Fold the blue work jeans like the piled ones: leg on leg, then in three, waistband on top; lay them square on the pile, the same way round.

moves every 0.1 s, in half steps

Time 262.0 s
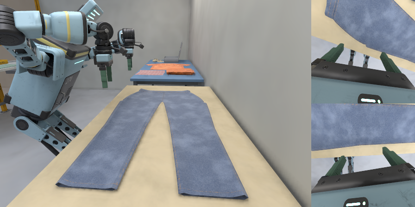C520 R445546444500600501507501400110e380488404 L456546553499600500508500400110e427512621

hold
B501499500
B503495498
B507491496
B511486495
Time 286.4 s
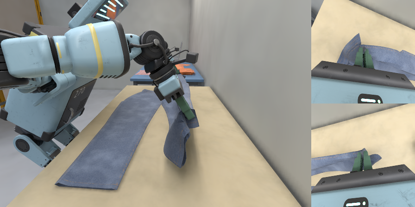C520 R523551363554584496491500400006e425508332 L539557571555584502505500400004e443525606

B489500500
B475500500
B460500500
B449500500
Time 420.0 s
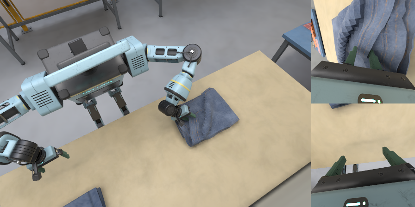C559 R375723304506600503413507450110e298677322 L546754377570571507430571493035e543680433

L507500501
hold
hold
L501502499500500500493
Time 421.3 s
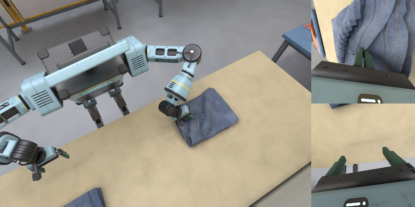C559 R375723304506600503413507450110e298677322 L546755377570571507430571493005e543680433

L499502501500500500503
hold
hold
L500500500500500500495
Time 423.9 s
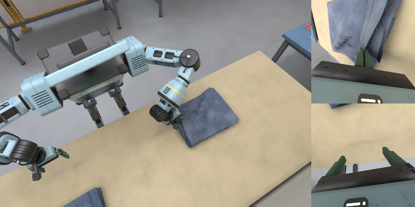C559 R375723304506600503413507450110e298677322 L530750374563575522429567476002e538676419

L474502493497492503500
L475506492499492504500
L475506492499490504500
L478504491498490506500
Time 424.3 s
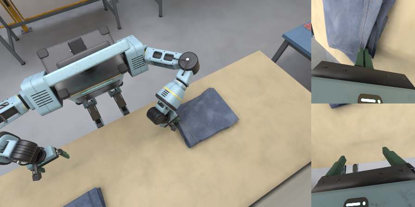C559 R375723304506600503413507450110e298677322 L524751372559577526429564470002e536677415

L480506493496492504500
L481508494497494503500
L484506494500496503500
L490502496
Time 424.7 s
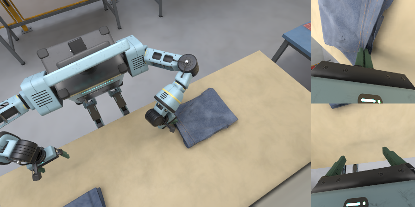C559 R375723304506600503413507450110e298677322 L521752371556578527429562466002e535678412

hold
hold
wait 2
L500506500
L500512500
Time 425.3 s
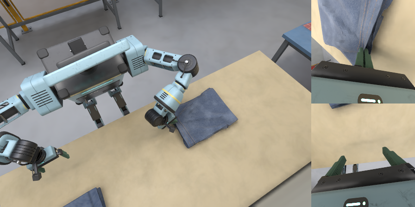C559 R375723304506600503413507450110e298676322 L521753371556578527429562466002e535678411

L500510500
L499506501500500500514
L499504501500500500507
hold
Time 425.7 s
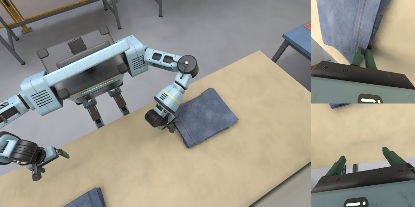C559 R375723304506600503413507450110e298677322 L521754371556578527429562466014e535678411

hold
L500500500500498500506
hold
hold
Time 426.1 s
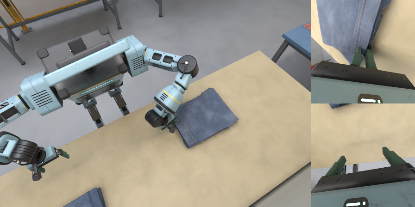C559 R375723304506600503413507450110e298677322 L521754371556578527429562466014e535678411

hold
L500500500499502501505
L500498500
L497496497497500503500
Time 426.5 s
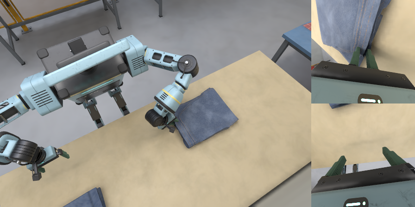C559 R375723304506600503413507450110e298677322 L521754371555579527429562466019e535678411

L488492492498500506500
L480488490496500507505e499498499
L478482489496500507500e499498499
L481478491496500507507
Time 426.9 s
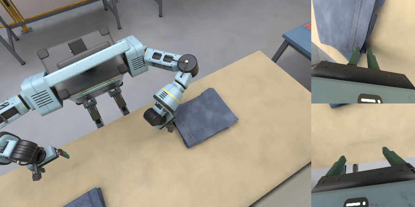C559 R375723304506600503413507450110e298677322 L517751369551582524426557464031e535678411

L490476494494498510500
L497478500492498515510
L503478503491498519500
L504476504490498520510
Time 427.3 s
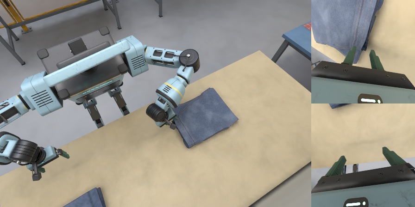C559 R375723304506600503413507450110e298677322 L516746369541589520420545460048e537675417

L509472508490498520500
L513470509488498519509
L516468512488496519500e517504563
L518466513490496520510
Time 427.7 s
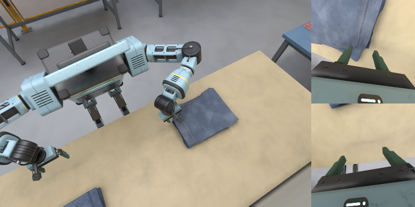C559 R375723304506600503413507450110e298677322 L519739371526596513416530455067e541675430

L522464517490498520500
L525462520490498520510
L530462524490498520500
L534460525490496520509
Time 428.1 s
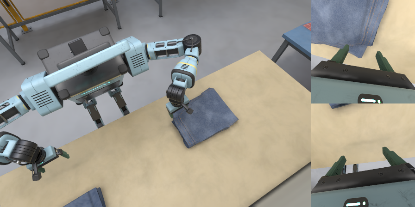C559 R375723304506600503413507450110e298677322 L525731376511599506413513452087e543675445

L538456526488496519500
L537458527490498518500
L525474520495500512500
hold
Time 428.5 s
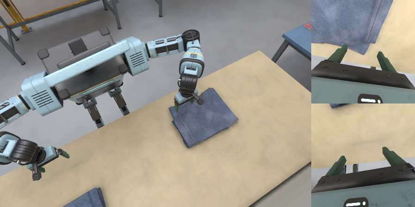C559 R375723304506600503413507450110e298677322 L531724380500600500413500451090e543677457

hold
hold
L504502498500492500500
L507504498500484500500
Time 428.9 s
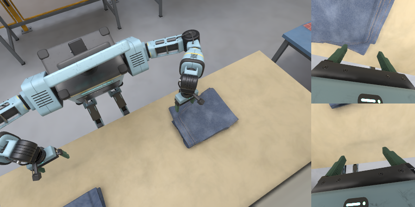C559 R375723304506600503413507450110e298677322 L532724380500600500414500449090e543677456

L510506498500480500500
L511506496500478500503
L512506495500476500500
L512508495500476500500e503510497
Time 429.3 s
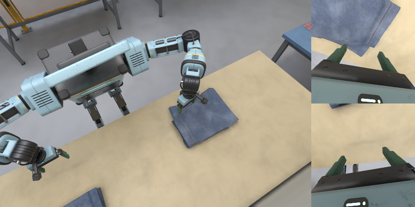C559 R375723304506600503413507450110e298677322 L534726379500600501425501434093e543677456

L511508496500474500500e503512497
L512510495500472500500e501506499
L514512496500470500500
L514512496500470500500
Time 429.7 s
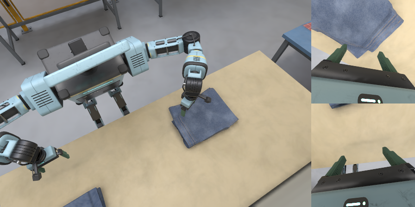C559 R375723304506600503413507450110e298677322 L537728378500600501441501419093e543679455

L514512496499468499500
L512514495499468499500
L512516495500466500500
L512516495500466500503
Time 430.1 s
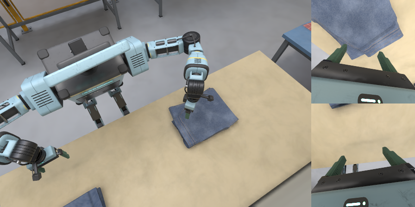C559 R375723304506600503413507450110e298677322 L540731377500600500463501407093e543679455

L514516496500464500500
L514518496500464500500
L512520495499464501500
L511520496499464501500
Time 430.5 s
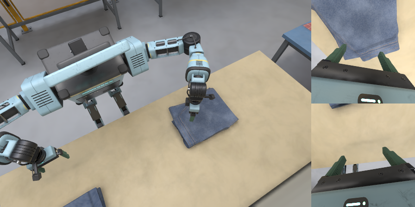C559 R375723304506600503413507450110e298677322 L543735376500600500489500401096e543679454

L511520496500462500500
L511520496500462500503
L511522496500464500500e501508499
L510522498500464500500e501510499
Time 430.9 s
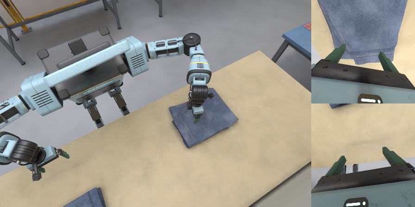C559 R375723304506600503413507450110e298677322 L545740376500600500517500401099e544680453

L508522499500464500500e501508499
L507522498500464500500e501508499
L508522497499464499500
L508522497499466499500
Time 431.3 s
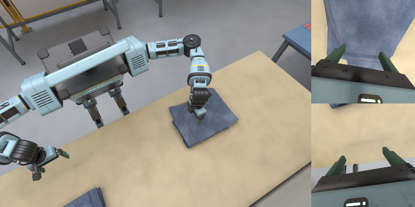C559 R375723304506600503413507450110e298677322 L547744375500600500543500410099e544682453

L506522500500472500500
L504524498500478500500
L504524498500484500500
L504522498500490500500
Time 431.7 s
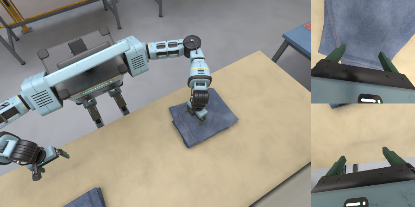C559 R375723304506600503413507450110e298677322 L547749375500600500556500417099e544683452

L504522498500492500500
L506524500500494500500
L503524500500494500500
L503522500500494500500
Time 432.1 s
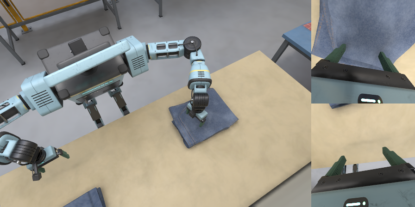C559 R375723304506600503413507450110e298677322 L548755375500600500561500420099e544684451

L503520500500494500500
L501520499500494500500
L500518500500494500500
L501516501
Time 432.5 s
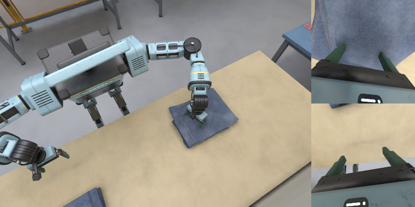C559 R375723304506600503413507450110e298677322 L549758375500600500564500423099e544685450

L503510500
L501506499500498500500
L500504500
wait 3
L500506500
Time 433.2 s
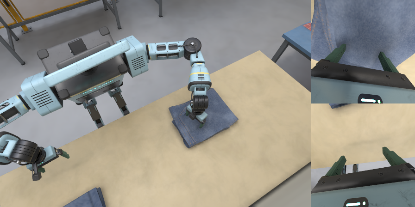C559 R375723304506600503413507450110e298677322 L549759375500600501564501423099e544685450

L500508500499500499500
L499508504499504499500
L495506509500508500500
L491506516500512500500
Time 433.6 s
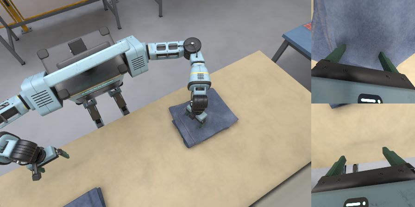C559 R375723304506600503413507450110e298677322 L548759375500600500562500422098e544685450

L489506525500516500500e497512527
L488506529500522500500
L488508532500524500500
L487508536500526500500
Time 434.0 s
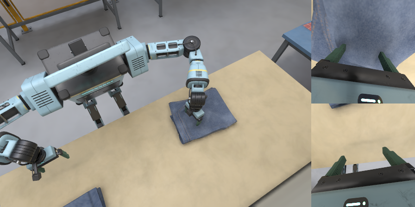C559 R375723304506600503413507450110e298677322 L546759380500600500550500414098e544687456

L488508540500528500500
L490508545500530500500
L491508543500530500500
L493508544501528499500
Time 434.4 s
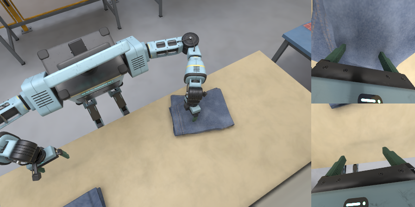C559 R375723304506600503413507450110e298677322 L544759387500600500534500406098e543688465

L496508544501528499500
L497508546500530500500
L499508547500530500500
L500508545500530500500
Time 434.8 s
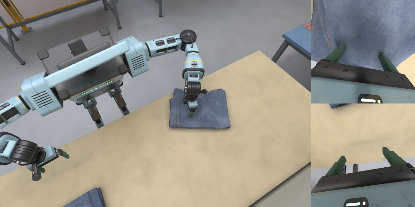C559 R375723304506600503413507450110e298677322 L543759396500600500514500401098e540690474

L501508547501530501500
L504508546501530501500
L504508544500526500500
L505508528500516500500
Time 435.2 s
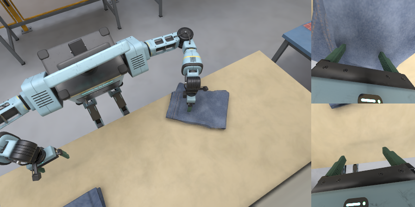C559 R375723304506600503413507450110e298677322 L544759405500600500493500400098e537693483

L502508513500508500500
hold
hold
hold
hold
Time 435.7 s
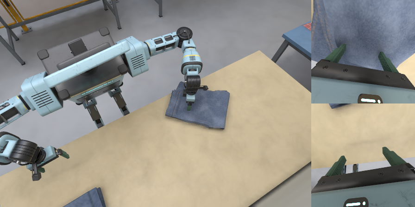C559 R374723304506600503413507450110e298677322 L544759407500600500488500401098e536694484

L502508513500506500500
L504508522500512500500
L508508531500518500500e486506528
L509508535499524501500e483504531
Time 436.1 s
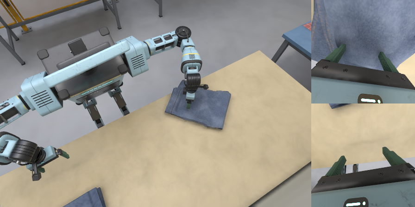C559 R375723304506600503413507450110e298677322 L545759411501600500479500402098e535695487

L511508539499528501500
L513508543500528500500
L514508544500528500500
L517508544501530501500
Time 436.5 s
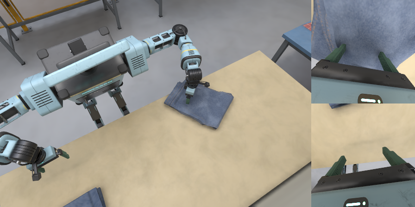C559 R374723304506600503413507450110e298677322 L548759420500600500460500409098e530697494

L518508543501530501500
L520508541500528500500
L522508541500528500500
L524508540500530500500
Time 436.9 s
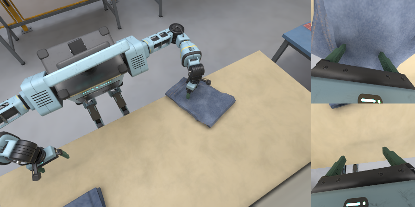C559 R374723304506600503413507450110e298677322 L552759428501600500441501419098e526699500

L524508537500528500500
L522508533500524500500
L520508529501522501500
L518508524500520503500
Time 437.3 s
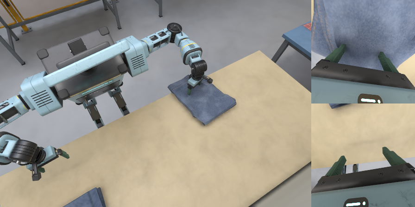C559 R374723304506600503413507450110e298677322 L556759433501600500428501430098e523700503

L514508520499516501500
L511508515500512500500
L508508509
hold
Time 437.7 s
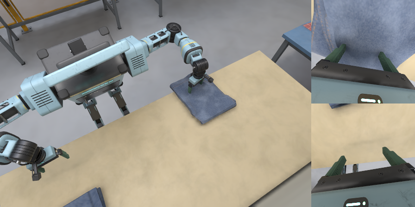C559 R374723304506600503413507450110e298677322 L558759436501600500424501435098e521701504

hold
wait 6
L499508507e497496503
L495508512e492498509
L493508517e487498515
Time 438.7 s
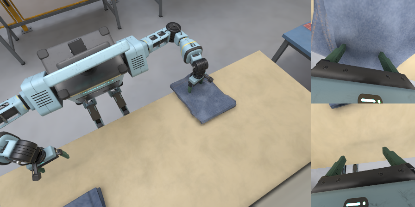C559 R375723304506600503413507450110e298677322 L557759436501600500424501435098e521700505

L490508520e485504514
L488508519e485504514
L491508516
L494502510
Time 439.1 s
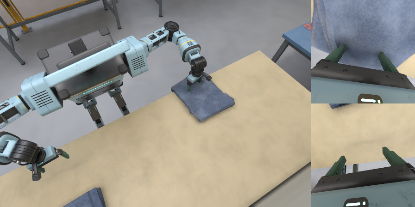C559 R375723304506600503413507450110e298677322 L556759440501600500424501435098e518701508

L496494504
L496482502
L496468502500500503495
L496454502499492501500
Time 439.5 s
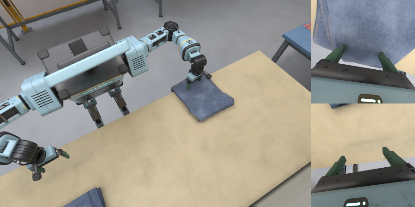C559 R375723304506600503413507450110e298677322 L555755440500600500424500435098e517701508

L495444503500484500492
L491442508500476500500
L489444509500472500500
L491454510500468500500
